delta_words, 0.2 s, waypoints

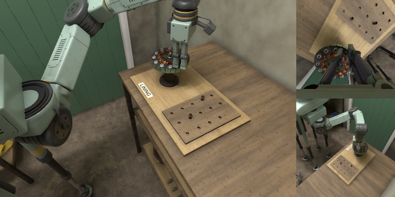R 89 357 498, 0 100 0, -44 0 -90, 14. Base. Camera 501, -4 73 69, 100 6 0

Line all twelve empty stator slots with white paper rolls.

R up 12 open 40 B500500500
